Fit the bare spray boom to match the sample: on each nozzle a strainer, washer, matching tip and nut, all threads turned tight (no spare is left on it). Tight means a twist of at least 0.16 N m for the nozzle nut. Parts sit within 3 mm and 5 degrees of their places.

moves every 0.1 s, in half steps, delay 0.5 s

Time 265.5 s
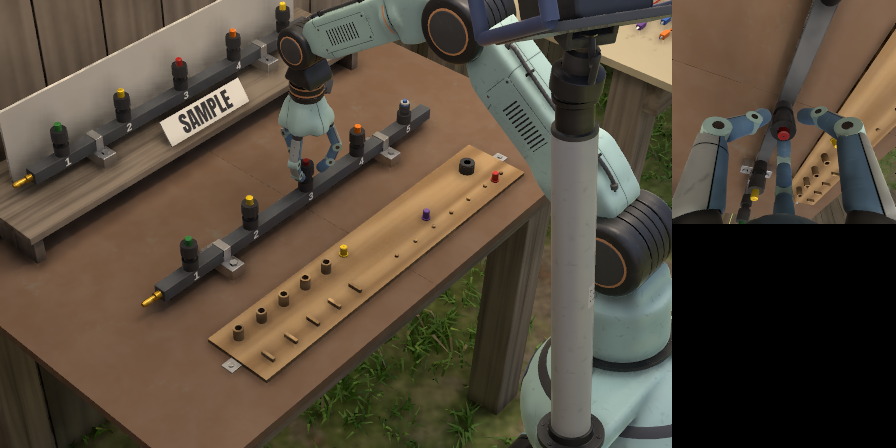C540 R493800643500600500562500422035t500474647i523513646m478513647e550695592

R500500500500518500500i496497500
R500500500500550500500t500509496i491495495m511493494
R500500500500584500500t500516493i483491491m519488490
R500500500499600498500t500517492i481491489m521486488
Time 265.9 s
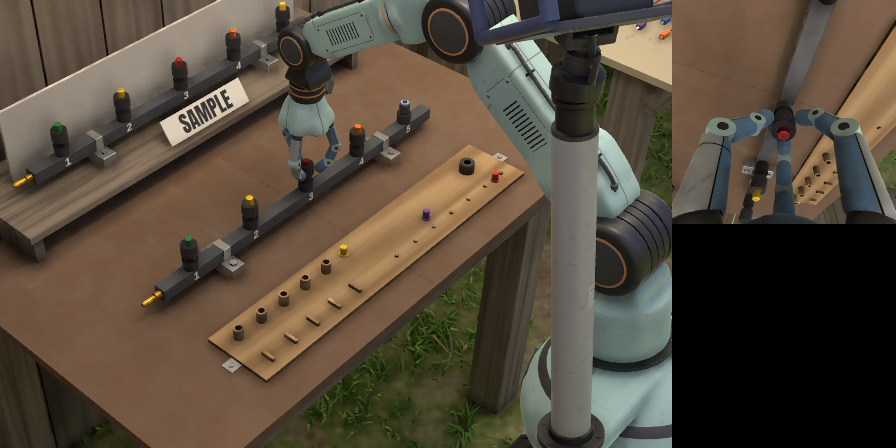C540 R493800643500600500560500420027t500478647i519511646m482511647e550695592

R500500500499604498500t500517492i481491489m521486488
R501500502500604500500t500519491i478489487m523485486
R501500502500604500500t500521490i476488485m525483484
R500500500500606500500t500521489i475487483m527482482
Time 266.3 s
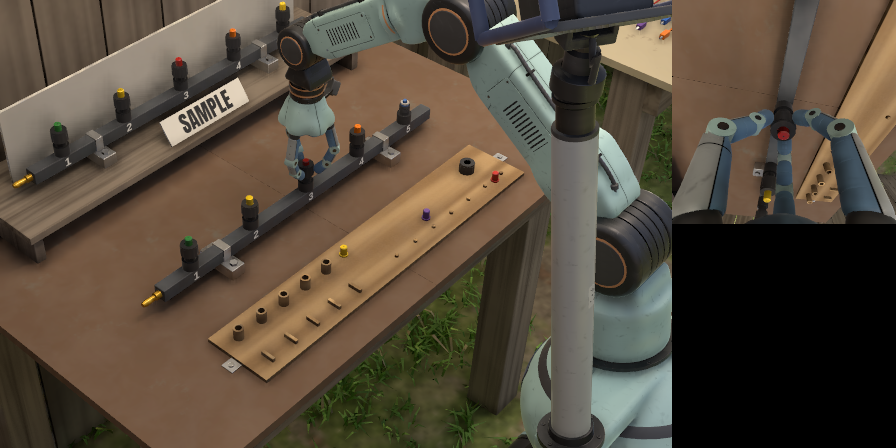C540 R493800643500600500535500406025t500479647i517509647m483511647e550695592

R500500500499606498500
R500500500499606498500
R500500500500604500500
R501500502500606500500
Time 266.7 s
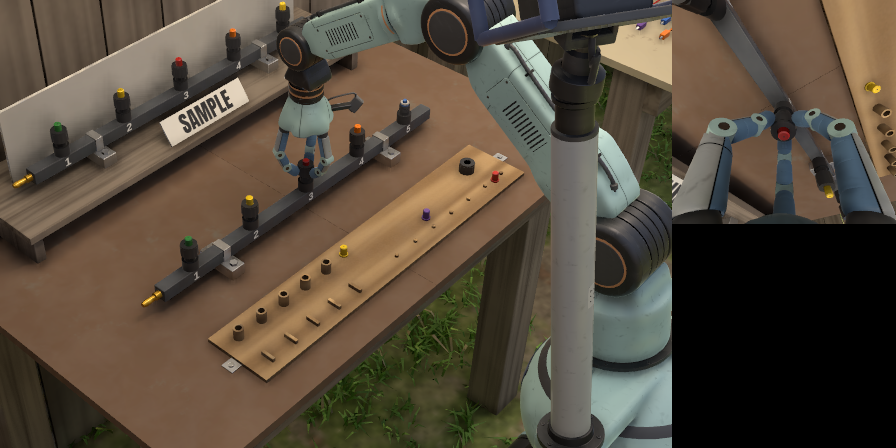C540 R493800643500600500470500405023t500480646i517509646m483511646e550695592

R501500502500606500500
R501500502500604500500m526482482
R500500500498602501500
R500500500498604501500
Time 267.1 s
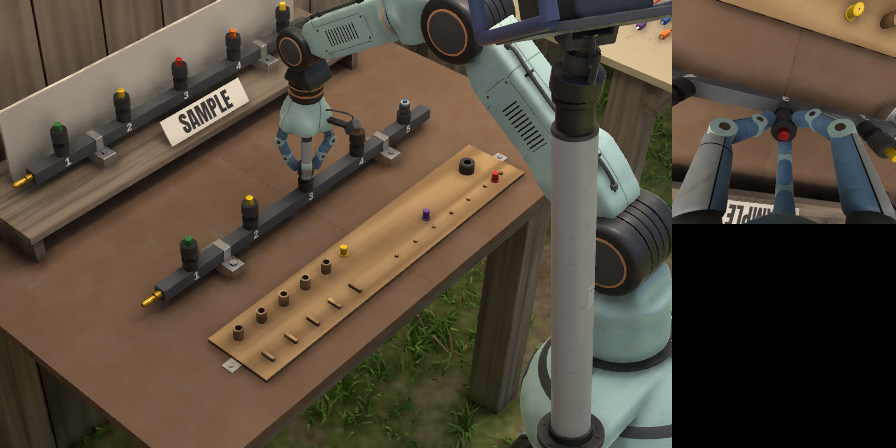C540 R493800643500600500407500462023t500481646i517509646m484511646e550695592

R503500500499606498500
R503500500499604498500
R500500500500604500500i474488483m525481482
R502498499500604500500
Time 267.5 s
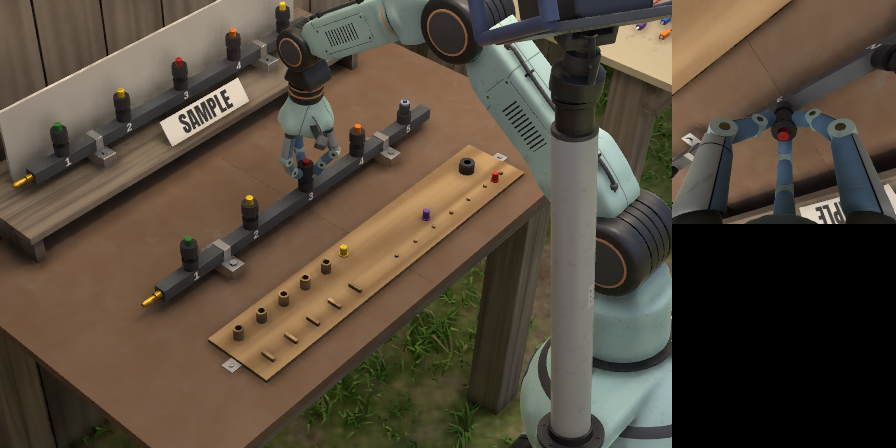C540 R493800643500600501408500538023t500481646i517509646m484511646e550695592

R503500500498606501500
R503500500498604501500
R502498499500602500500
R502500499499606498500
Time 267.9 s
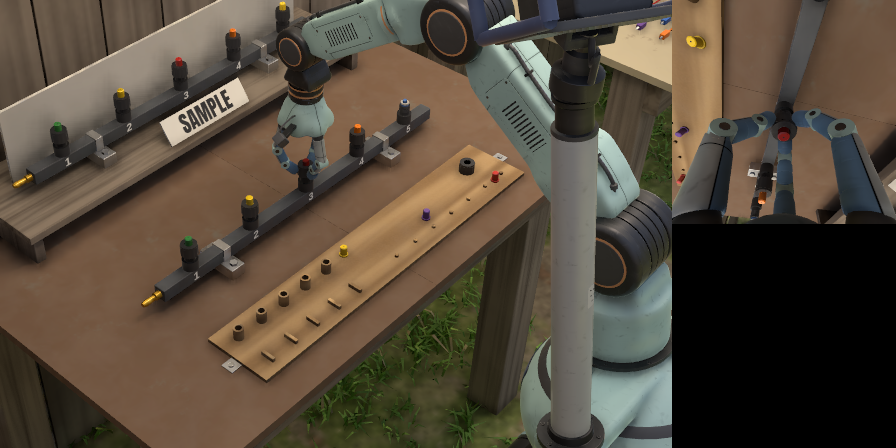C540 R493800643500600500462500592023t500481646i517509646m484511646e550695592

R502500499500604500500
R502498499500604500500
R502498499500604500500
R502500499500604500500
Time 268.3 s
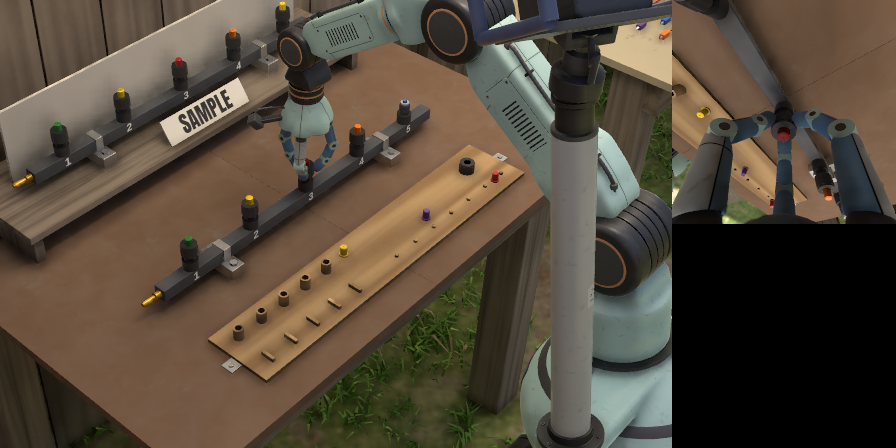C540 R493800643500600500538500592023t500481646i517510646m484510646e550695592

R502500499500604500500
R502500499500604500500
R500500500500598500500
R500498500500560500500
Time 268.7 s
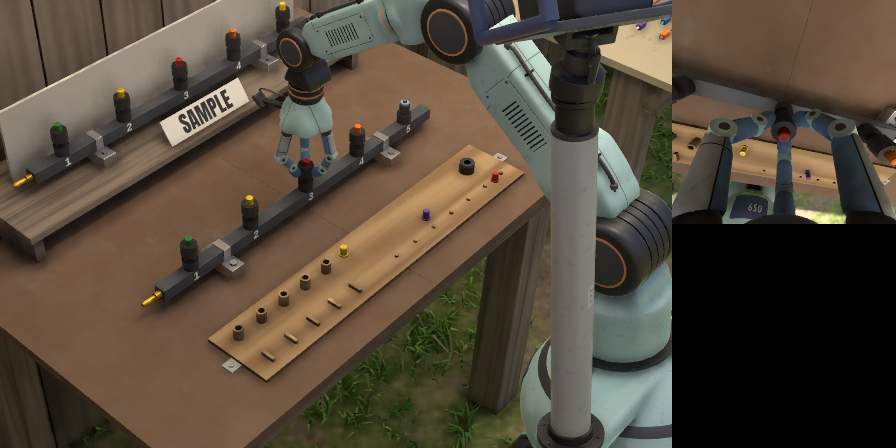C540 R493800643500600500588500548023t500480646i517510646m484510646e550695592

R500498500500522500500
R500498500500504500500t500518491i477490486m522483485
Rt500515493i481492490m518485489
hold
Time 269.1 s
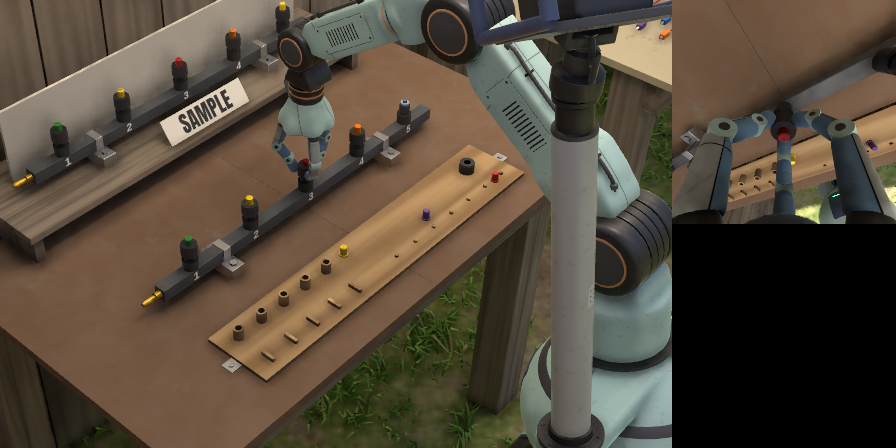C540 R493800643500600500596500472022t500480646i516510646m483510646e550695592

hold
Ri482491490
hold
hold
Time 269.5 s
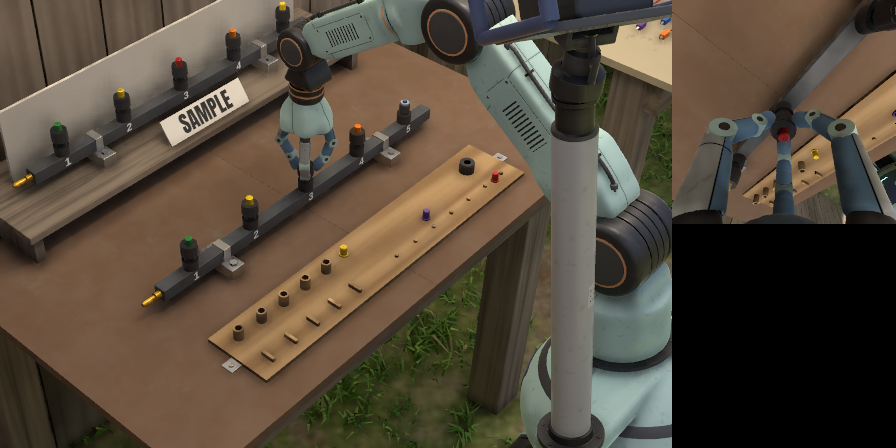C540 R493800643500600500585500447023t500480646i516510646m483510646e550695592

R499498498500498500500t500508497i491495496m510493495
R499498498500496500500t500499500i499500500m501500500
R500498500500492500500t500498500i502501500m498501500
R500498500500484500500t500496500i503502500m497502500
R500500500500450500500t500496499i503502499m497502499
R500500500500416500500t500497500
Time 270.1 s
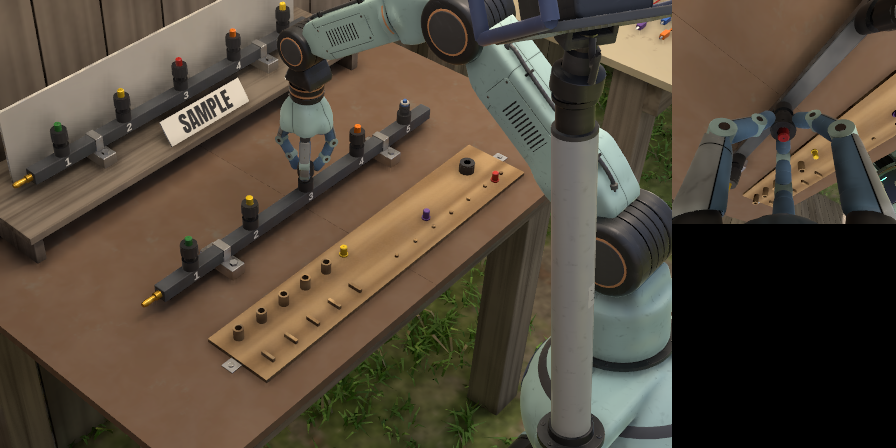C540 R493800643500600500585500448023t500480646i516510646m482509647e550695592

R500500500500398500500t500499500i502501500m497502500
R500500500501396502500i502500500m498501500
R500500500501394502500i502500501m499501500
R502500499500396500500t500499500
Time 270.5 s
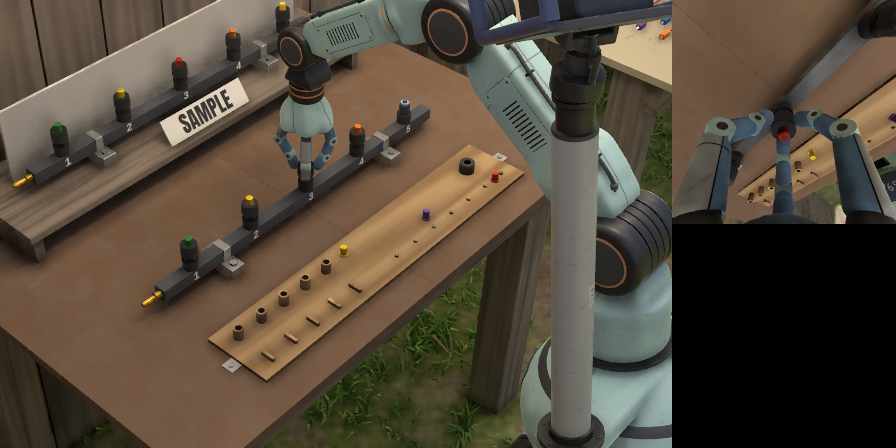C540 R493800643500600500590500457029t500477647i518512646m480511647e550695592

R500500500500394500500
R500500500500394500500i501500500
R500500500500396500500
R500500500501396502500
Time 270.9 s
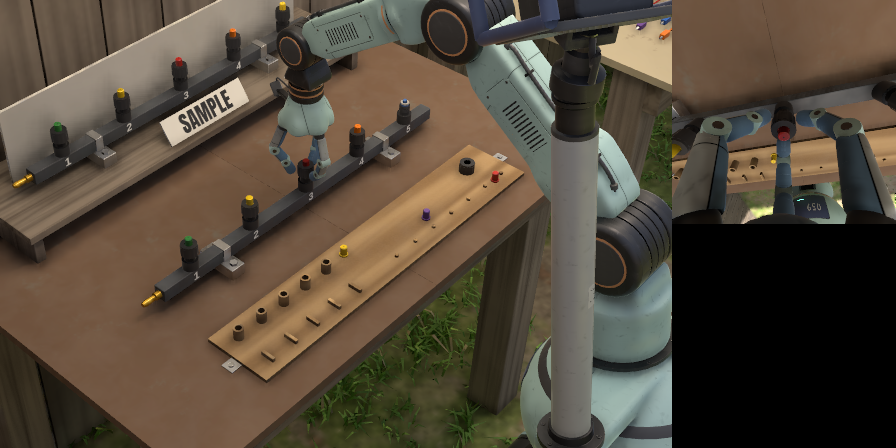C540 R493800643500600500595500530034t500475646i521513646m477512647e550695592

R500500500501396502500
R500500500500396500500
R500500500500394500500
R500500500500394500500
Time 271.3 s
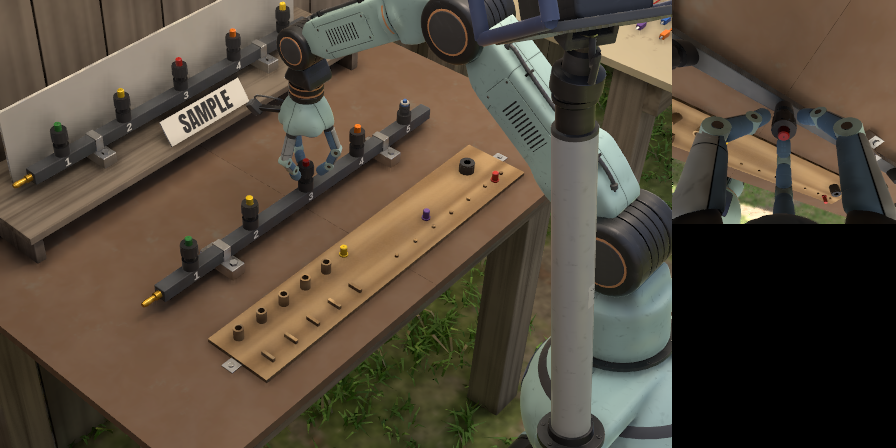C540 R493800643500600500546500589036t500474646i522513647m477513647e550695592

R500500500500394500500
R500500500500394500500
R500500500500394500500
R500500500501396502500
